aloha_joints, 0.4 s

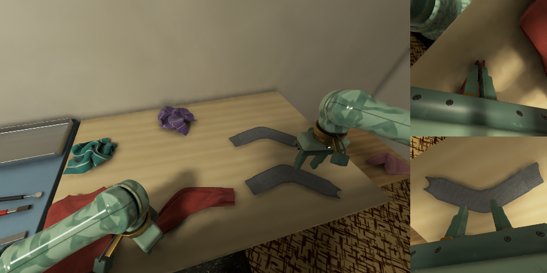R joints 42 78 -39 119 113 -108 82, 394 -395 880, 0 1 -100, 19 98 1, 42. L joints 48 28 -69 123 99 -135 78, 341 88 794, 0 0 -100, 80 60 0, 5. Torso joints 279. Base. Head -15 45. Camera 168 -21 1317, 68 -18 -71, -26 -97 0
[0.846, 0.482, -1.197, 2.146, 1.720, -2.363, 1.356, 0.05, 0.734, 1.358, -0.688, 2.075, 1.968, -1.889, 1.430, 0.38, 0.279, 0.000, 0.000, 0.000, -0.260, 0.787]

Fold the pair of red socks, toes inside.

[0.903, 0.463, -1.239, 2.133, 1.788, -2.398, 1.399, 0.06, 0.735, 1.358, -0.688, 2.073, 1.970, -1.891, 1.426, 0.38, 0.279, 0.000, 0.000, 0.000, -0.260, 0.787]
